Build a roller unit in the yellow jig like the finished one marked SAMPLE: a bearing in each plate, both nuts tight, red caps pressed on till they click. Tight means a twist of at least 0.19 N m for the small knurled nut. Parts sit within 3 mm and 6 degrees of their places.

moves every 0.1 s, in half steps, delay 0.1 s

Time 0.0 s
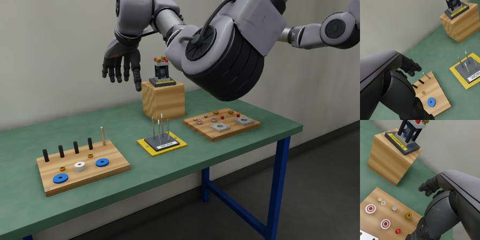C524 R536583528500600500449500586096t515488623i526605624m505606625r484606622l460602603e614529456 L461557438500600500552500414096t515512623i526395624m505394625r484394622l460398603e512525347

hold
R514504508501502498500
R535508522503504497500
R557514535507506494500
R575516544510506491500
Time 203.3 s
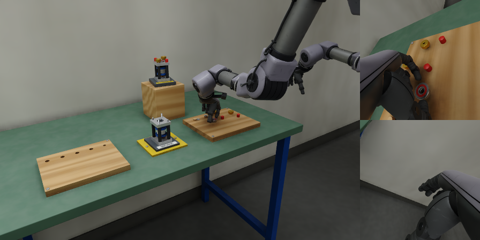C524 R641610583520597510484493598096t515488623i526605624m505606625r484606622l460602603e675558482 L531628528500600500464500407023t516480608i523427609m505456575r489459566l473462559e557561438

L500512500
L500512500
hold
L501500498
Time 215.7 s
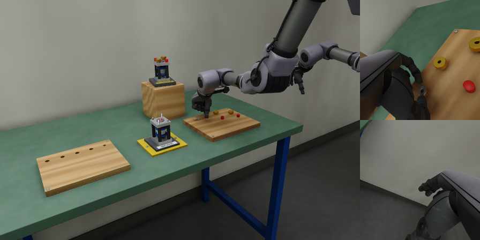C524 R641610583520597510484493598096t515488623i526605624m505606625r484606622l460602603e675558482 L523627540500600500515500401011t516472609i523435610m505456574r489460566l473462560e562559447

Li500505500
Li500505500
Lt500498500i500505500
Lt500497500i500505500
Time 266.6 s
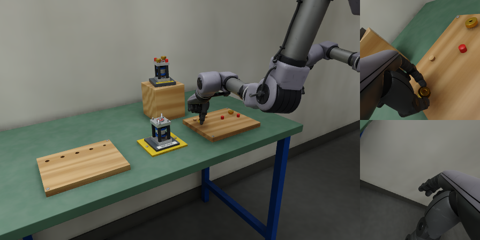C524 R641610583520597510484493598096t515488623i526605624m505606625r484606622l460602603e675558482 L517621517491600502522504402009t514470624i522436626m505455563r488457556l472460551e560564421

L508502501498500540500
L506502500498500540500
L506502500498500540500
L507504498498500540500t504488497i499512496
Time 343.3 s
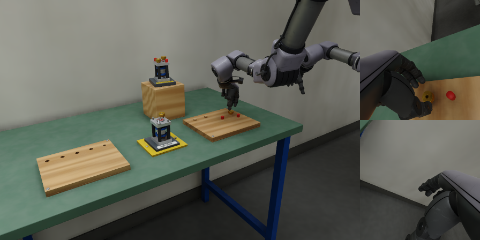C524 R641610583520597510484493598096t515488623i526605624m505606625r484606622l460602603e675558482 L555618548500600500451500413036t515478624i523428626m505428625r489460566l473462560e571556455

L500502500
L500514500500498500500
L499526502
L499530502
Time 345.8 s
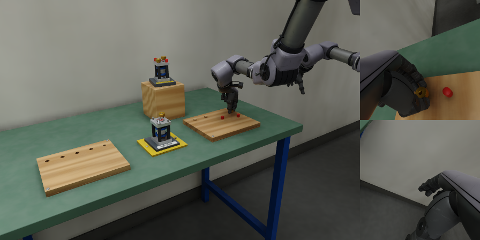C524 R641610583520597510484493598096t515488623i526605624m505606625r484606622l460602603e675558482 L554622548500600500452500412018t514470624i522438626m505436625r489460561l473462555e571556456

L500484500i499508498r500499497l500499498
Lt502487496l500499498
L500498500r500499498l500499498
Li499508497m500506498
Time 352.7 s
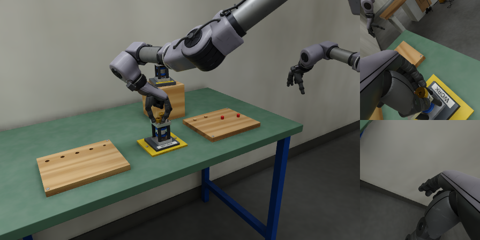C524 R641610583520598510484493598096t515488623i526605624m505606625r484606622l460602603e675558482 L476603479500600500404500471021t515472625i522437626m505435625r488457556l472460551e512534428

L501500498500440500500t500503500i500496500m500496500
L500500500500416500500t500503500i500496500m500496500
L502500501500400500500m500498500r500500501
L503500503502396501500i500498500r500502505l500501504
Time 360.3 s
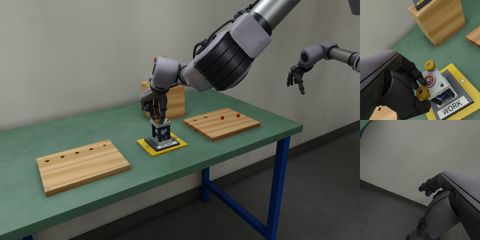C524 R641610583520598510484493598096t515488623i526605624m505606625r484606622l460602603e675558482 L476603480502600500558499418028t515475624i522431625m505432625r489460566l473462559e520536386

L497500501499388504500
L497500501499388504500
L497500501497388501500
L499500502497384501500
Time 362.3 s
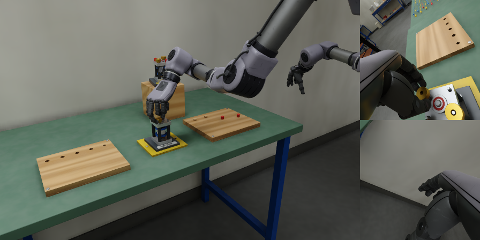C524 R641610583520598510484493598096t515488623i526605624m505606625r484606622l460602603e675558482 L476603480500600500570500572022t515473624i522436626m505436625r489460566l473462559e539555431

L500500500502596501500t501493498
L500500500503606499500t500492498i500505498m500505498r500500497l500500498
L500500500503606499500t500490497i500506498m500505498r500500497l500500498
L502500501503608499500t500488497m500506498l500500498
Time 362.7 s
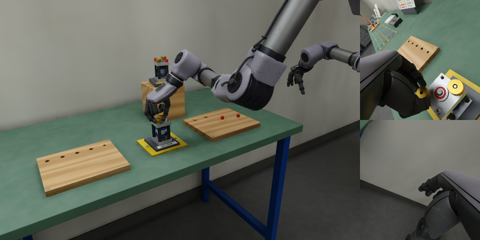C524 R641610582520598510484493598096t515488623i526605624m505606625r484606622l460602603e675558482 L476603480500600499599500514019t516471624i522437625m505438625r489460563l473462556e539556411

L503500499503608499500t501486496i499507498m500507497r500500497l500500498
L503500499503608499500t501485496m500508497l500499498
L503500499501604498500r500499497l500499498
L501500498501592498500i499508498l500499498
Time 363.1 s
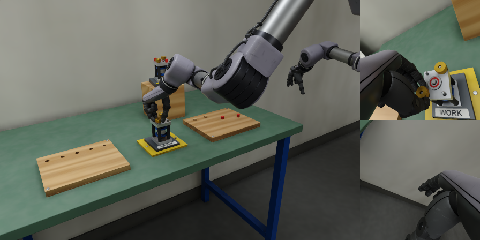C524 R641610583520598510484493598096t515488623i526605624m505606625r484606622l460602603e675558482 L476603480500600499578500438018t515470624i522437625m505438625r489460559l473462554e526544390

L501500498503586497500r500499498l500499498
L501500498501580496500
L501500498501576498500
L499502497501578498500r500498499l500499499
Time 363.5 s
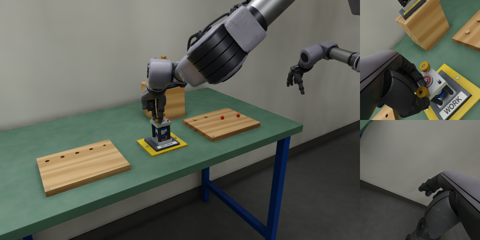C524 R640610583520598510484493598096t515488623i526605624m505606625r484606622l460602603e675558482 L476603480500600499524499403018t515470624i522437625m505437625r488459557l472461551e514529386

L499502497500578500500
L499500497498584499500
L499500497499592497500
L499500497499598497500
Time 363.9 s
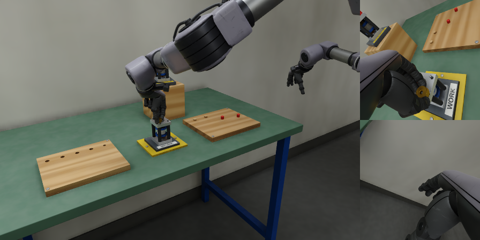C524 R641610583520597510484493598096t515488623i526605624m505606625r484606622l460602603e675558482 L476603480499600500466499406018t515470624i522437625m505438625r488457556l472460551e509527395

L499500497498604499500
L498502499498610499500
L500500500498600499500
L503498499496558499500
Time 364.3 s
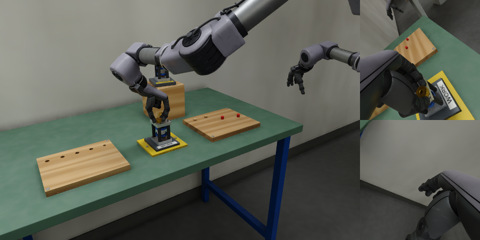C524 R641610583520597511484493598096t515488623i526605624m505606625r484606622l460602603e675558482 L476603480500600501410500456018t515469624i522436625m505437625r488457556l472460550e511534422

L503500499496522500500
L501500498
hold
Lt500490497i500505499m500505498
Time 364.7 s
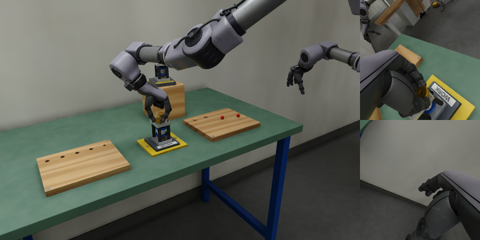C524 R641610583520597510484493598096t515488623i526605624m505606625r484606622l460602603e675558482 L476603480500600501402500480018t515470624i522437625m505438625r488457556l472460550e513534433

L501500498498496499500t500497499i500502499m500502499
L501500498498490499500t500501500i500499500m500499500
L501500498500486500500
L501500498500482500500i500499500m500499500
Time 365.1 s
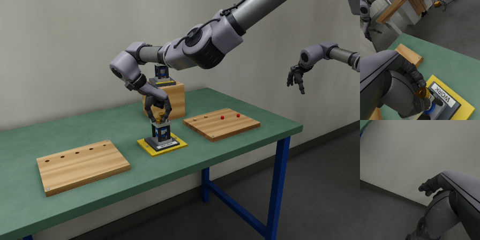C524 R641610583520597510484493598096t515488623i526605624m505606625r484606622l460602603e675558482 L476603480500600500403500477020t515472624i522436625m505437625r488457556l472460550e513534432

L500500500500474500500t501500500i500499500m500499500
L500500500500462500500t501503500i500497500m500497500
L499500497500438500500i500497500
L500500500500414500500
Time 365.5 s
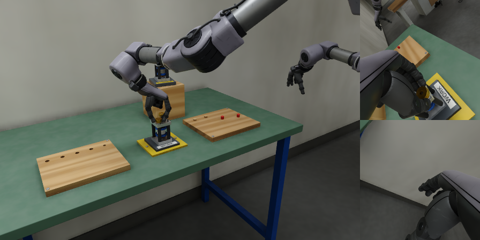C524 R641610583520598510484493598096t515488623i526605624m505606625r484606622l460602603e675558482 L476603480500600499409500458023t515473624i522435625m505435625r488457556l472460550e512534424

L501500498502398501500m500498500r500502504l500502504
L502500501502394501500t499500500i500499500r500503506l501503505
L504500501503406499500r500502506l501502505
L503500503504416501500r500501504l500500504
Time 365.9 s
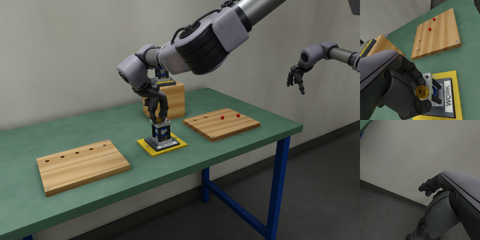C524 R641610582520598510484493598096t515488623i526605624m505606625r484606622l460602603e675558482 L476603479500600498458498409028t516475624i522432625m505432625r488459559l473462554e509528398

L501500503504420501500r500500504l500500503
L503498503504424501500
L503498503502424501500r500500502l500500502
L500500504501418503500r500500501
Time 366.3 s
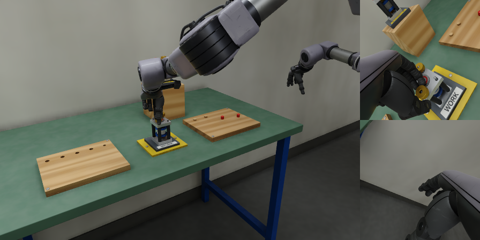C524 R641610583520598510484493598096t515488623i526605624m505606625r484606622l460602603e675558482 L476603480501600499516499401028t515475624i522432625m505432625r489460565l473462558e512527387

L499500504501406503500r500500501l500500501
L499500504501396503500
L497500501501390503500
L499500502499388504500
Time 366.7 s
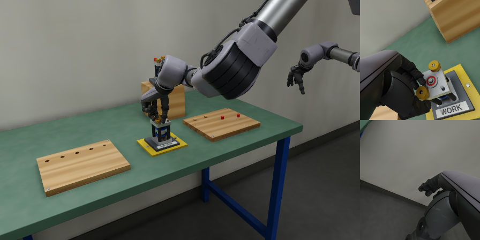C524 R641610582520597510484493598096t515488623i526605624m505606625r484606622l460602603e675558482 L476603480502600500574499433028t515475624i522432625m505432625r489460566l473462560e524541388

L499500502497386503500
L499500504497388501500
L497498503497388501500
L499498502497386501500
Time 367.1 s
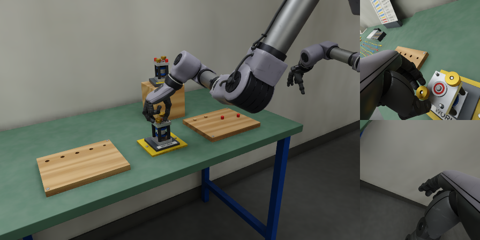C524 R641610583520597511484493598096t515488623i526605624m505606625r484606622l460602603e675558482 L476603480501600501600499510028t515475624i522432625m505432625r489460566l473462560e538555408

L501498503496388500500
L500498500496400500500
L500498500496444500500
hold
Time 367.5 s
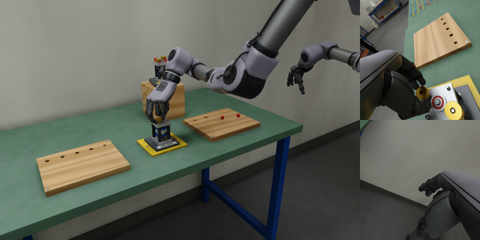C524 R641610583520597511484493598096t515488623i526605624m505606625r484606622l460602603e675558482 L476603481501600501563499578028t515475624i522432625m505432625r489460566l473462560e539555432

hold
hold
L499500502500502500500t500498500i500502500m500503500
L499500502500504500500t500495500i500505500m500505500
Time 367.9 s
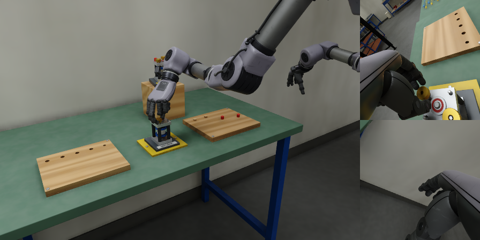C524 R641610583520597510484493598096t515488623i526605624m505606625r484606622l460602603e675558482 L476603480501600500556500583028t515475624i522432625m505432625r489460566l473462560e538554435

L500500500500506500500m500505500
L500500500500510500500t500496500i500505500m500505500
L500500500500514500500t500499500i500501500m500501500
L500500500500518500500t501493498i500503499m500503498r500500499l500500499
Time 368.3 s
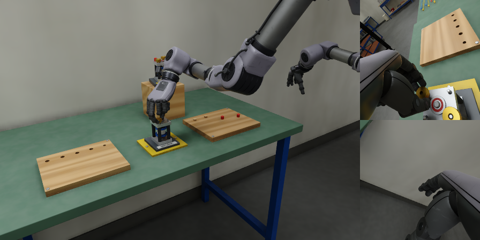C524 R641610583520597510484493598096t515488623i526605624m505606625r484606622l460602603e675558482 L476603480501600500560500580021t515472624i522436626m505436626r489460566l473462560e539554434

L500500500500532500500t501486496i500506498m500506497r500500497l500500497
L500500500500548500500t501483494i499508497m500508496
L500500500502574501500t501485495r500500497l500500498
L500500500502596501500t501484496i499509498m500509497r500500497l500500498
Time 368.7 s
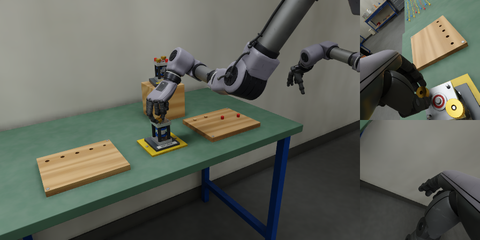C524 R641610583520597510484493598096t515488623i526605624m505606625r484606622l460602603e675558482 L476603481501600499577500564018t515470624i522437625m505437625r489460564l473462557e540556428

L500500500502604501500t501484495i499508498l500500498
L500500500500606500500m500508497r500500497l500500498
L501500498501608498500
L501500498503610499500r500499497l500499498
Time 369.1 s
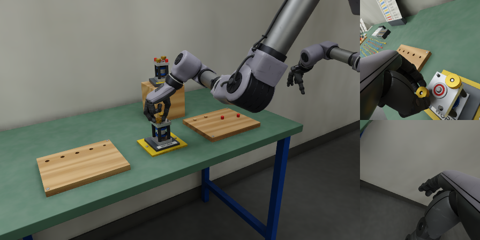C524 R641610583520598510484493598096t515488623i526605624m505606625r484606622l460602603e675558482 L476603481500600499600500495018t515470624i522438625m505438625r489460560l473462555e537555405

L501500498503606499500
L501500498503606499500
L500500500501596496500r500499498l500499498
L498500499501586498500
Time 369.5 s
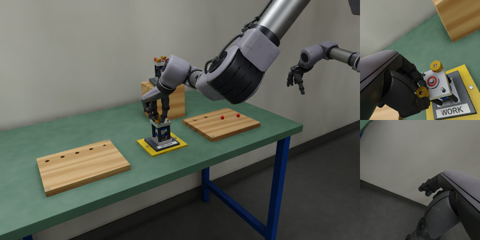C524 R641610583520598510484493598096t515488623i526605624m505606625r484606622l460602603e675558482 L476603480499600499566500425018t515470624i522437625m505437625r488459557l473461553e523540387

L499500497501580498500
L499500497501578498500
L498500499501574498500
L496500499499580497500
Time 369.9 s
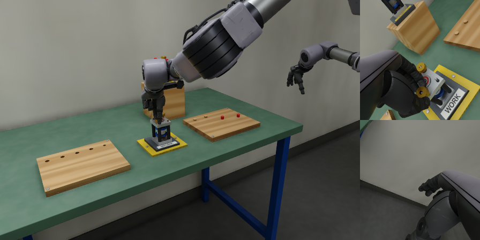C524 R641610583520597510484493598096t515488623i526605624m505606625r484606622l460602603e675558482 L476603480499600499510499401018t515470624i522437625m505437625r488458556l472461551e512527388

L496500499499586497500
L498500499501594498500
L498500499501602498500
L498500499499604497500t499485495r500499500l500499500
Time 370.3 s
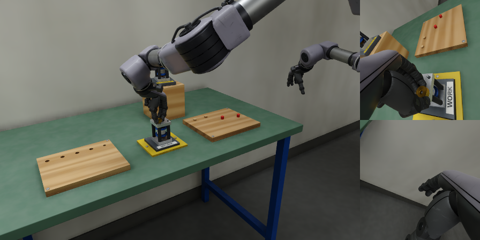C524 R641610583520597510484493598096t515488623i526605624m505606625r484606622l460602603e675558482 L476603480499600500448499414018t516469624i522437625m505437625r488458556l472461551e509529401

L498500499498608499500
L500498500496596499500
L502498501497556497500
L502498501496520499500
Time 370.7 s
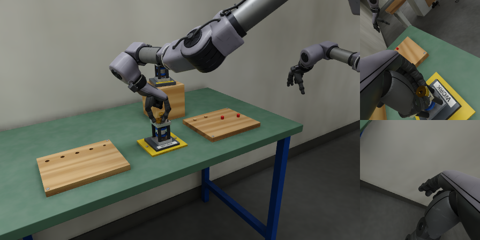C524 R641610583520597511484493598096t515488623i526605624m505606625r484606622l460602603e675558482 L476603480499600501404500472018t515469623i522436625m505437625r488457556l472460551e512534429

hold
hold
hold
L500498500500494500500t500486496m500507497
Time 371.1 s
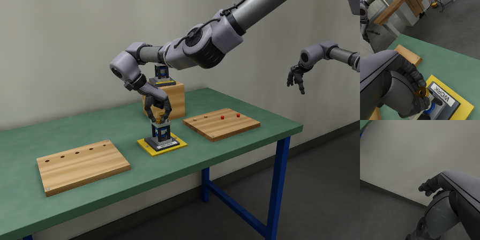C524 R641610583520597510484493598096t515488623i526605624m505606625r484606622l460602603e675558482 L476603480500600500402500481018t515470624i522437625m505437625r488457556l472460551e513533434

L500498500500490500500t500494499i500503499m500503499
L500498500500486500500t501500500i500499500m500499500
L499498502500484500500t501500500
L500500500500476500500t500500499i500499500m500499500
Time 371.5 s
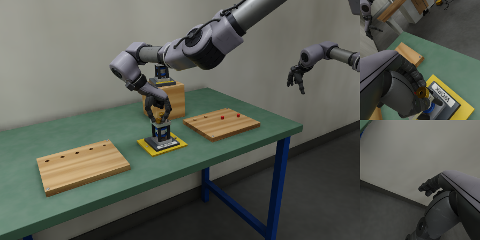C524 R641610583520597510484493598096t515488623i526605624m505606625r484606622l460602603e675558482 L476603480500600500403500474020t514471624i522437625m505436625r488457556l472460551e513534431

L500500500500462500500t500500499i500499500
L498500499500440500500t500501500i500498500m500498500
L500500500500416500500t500502500i500497500m500498500
L501500498502400501500m500498500
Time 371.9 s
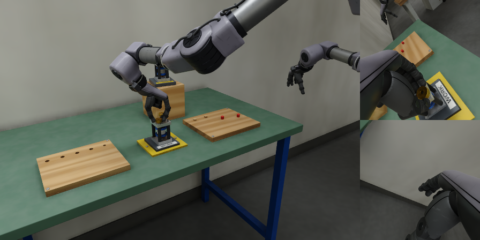C524 R641610583520598510484493598096t515488623i526605624m505606625r484606622l460602603e675558482 L476603480500600499415499447023t515472623i522434625m505435625r488457556l472460551e511534419

L503500499502394501500t500501500
L504500501503404499500m500498500r500502504l500502503
L503500503504416500500m500499500r500501505l500501504
L501500503504422501500t500501501r500502506l500502505
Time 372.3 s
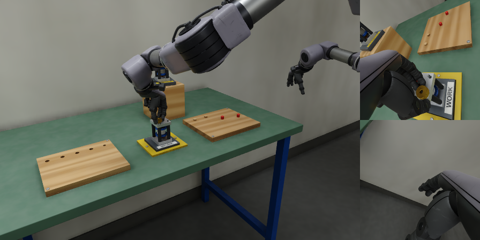C524 R641610582520598510484493598096t515488623i526605624m505606625r484606622l460602603e675558482 L476603480500600498472498404027t514474624i522432625m505433625r488458557l472460552e509527395

L502500501502424501500r500501505l500501504
L501500503502424501500r500501505l500501504
L500500504501418503500t501500500i500499500
L501500503501406503500
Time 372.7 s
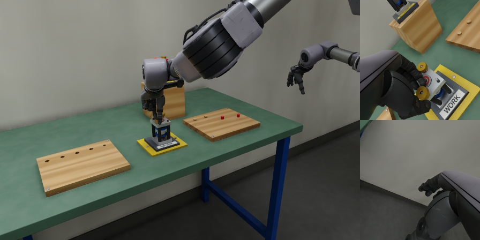C524 R641610583520598510484493598096t515488623i526605624m505606625r484606622l460602603e675558482 L476603480502600499528499404028t514475625i522432625m505432625r489460564l473462558e514529386

L499500502501398503500
L497500501499392504500
L497500503499386504500
L497502501499388504500
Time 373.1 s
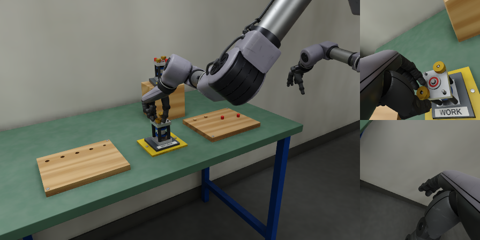C524 R641610582520597510484493598096t515488623i526605624m505606625r484606622l460602603e675558482 L476603480502600500586499448028t515475624i522431625m505432625r489460566l473462559e528546391

L497500501497388501500
L499500502497386501500
L499500502496386500500
L500500500496388500500
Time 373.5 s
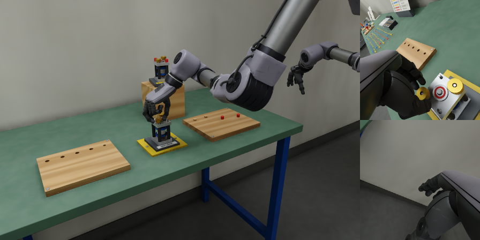C524 R641610583520597510484493598096t515488623i526605624m505606625r484606622l460602603e675558482 L475603481501600502596499529028t515475624i522431625m505432625r489460566l473462559e539556414

L500498500496400500500
L502498501496438500500
L502498501497478501500
hold
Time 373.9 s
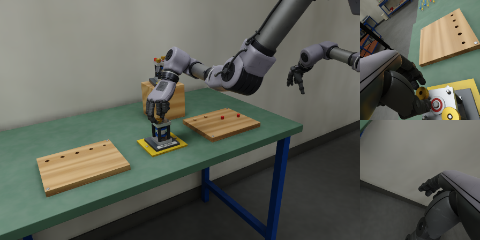C524 R641610583520597511484493598096t515488623i526605624m505606625r484606622l460602603e675558482 L475603481500600501557499582028t515475624i522431625m505432625r489460566l473462559e538554435

L501500498498500499500
Lt500498500i500502500m500502500
L498500499500502500500t500495500i500505500m500505500
L498500499500504500500m500505500
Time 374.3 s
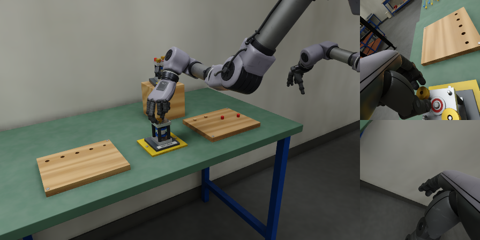C524 R641610583520597510484493598096t515488623i526605624m505606625r484606622l460602603e675558482 L476603480500600500556500583028t515474624i522432625m505432625r489460566l473462559e538554436

L501502498500506500500t500495500i499505500m500505500
L501502498500510500500t500501500i500505500m500501500
L501500498500514500500i500503500
L500500500500520500500t500492498i500503499m500504499
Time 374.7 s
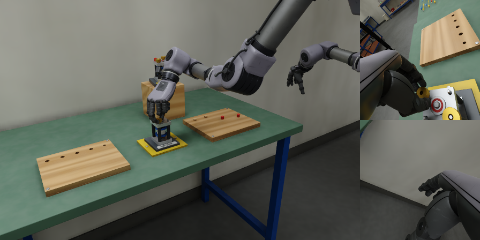C524 R641610583520597510484493598096t515488623i526605624m505606625r484606622l460602603e675558482 L475603480500600500560500580020t515472625i522437626m505437626r489460566l473462559e539554434

L502502501500534500500t501484496i500505498m500507497r500500497l500500498
L502502501500550500500
L500500500500576500500i500506498r500500497l500500497
L500500500500596500500t500486496i499507498m500507497r500500497
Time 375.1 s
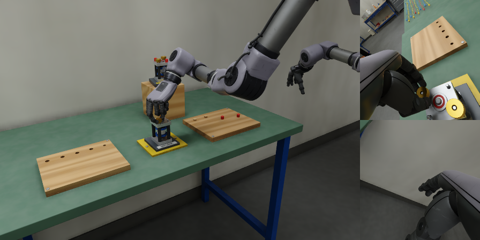C524 R641610583520598510484493598096t515488623i526605624m505606625r484606622l460602603e675558482 L476603480500600500578500563018t516470624i522437625m505438625r489460563l473462558e540556427

L501500498502606501500t500484495i499508498m500508497l500500498
L501500498503608499500t501482495r500500497l500500498
L501500498501608498500r500499497l500500498
L501500498501608498500i499509497l500499498
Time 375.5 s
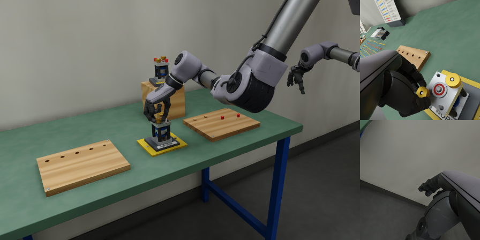C524 R641610583520598510484493598096t515488623i526605624m505606625r484606622l460602603e675558482 L476603480500600499600500493018t516470624i522438626m505438625r489460560l473462555e536554404

L501500498503608499500r500499498l500499498
L501500498503606499500
L501500498503596499500
L499500497501586498500t500483494m500509496r500499499l500499499
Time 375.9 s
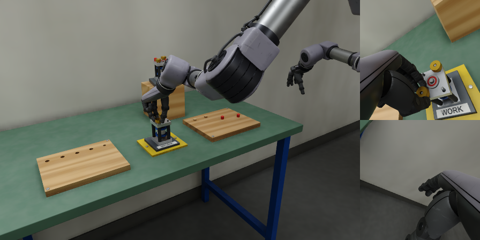C524 R641610582520598510484493598096t515488623i526605624m505606625r484606622l460602603e675558482 L476603480500600499565500424018t516470624i522437625m505438625r488458557l473461552e522539387

L499502497501578498500
L499502497501576498500
L497500497499576497500
L497500497499578497500
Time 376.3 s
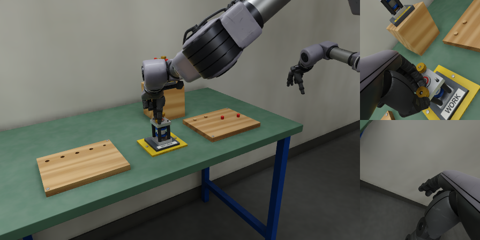C524 R641610583520597510484493598096t515488623i526605624m505606625r484606622l460602603e675558482 L476603480499600500509500400017t515470624i522438625m505438625r488457556l472460551e512527388

L497500497499586497500
L497500497501592498500
L497500497501598498500
L496500499498606499500
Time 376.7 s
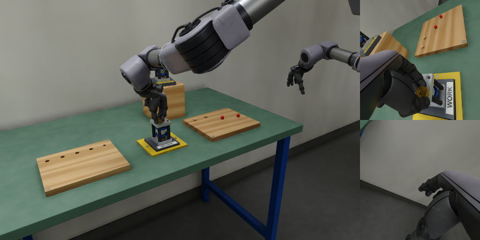C524 R641610583520597511484493598096t515488623i526605624m505606625r484606622l460602603e675558482 L476603480499600500449500414017t515469624i522437625m505437625r488457556l472460551e509529400

L496500499496610499500
L498500499496596499500
L500498500496556499500t501485496i499511497l500499499
hold
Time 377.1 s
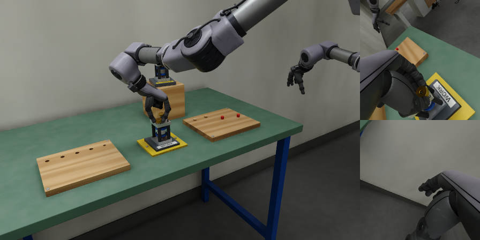C524 R641610583520597511484493598096t515488623i526605624m505606625r484606622l460602603e675558482 L476603480500600501404500473017t515469624i522436626m505437625r488457556l472460551e512534430

hold
L501500498498500499500
hold
Lt501489497i500506498m500506498
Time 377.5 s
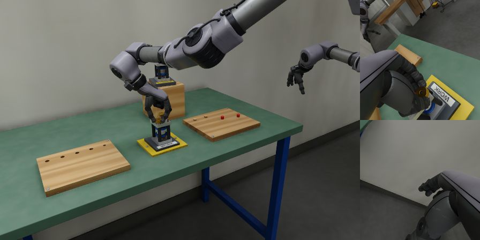C524 R641610583520597510484493598096t515488623i526605624m505606625r484606622l460602603e675558482 L476603480500600500402500480018t515470624i522437625m505437625r488457556l472459551e513533434

L500500500500494500500t500497500i500501500m500501500
L500500500500488500500t500501500i500499500m500499500
L501500498500486500500i500499500
L499500497500482500500i500499500m500499500
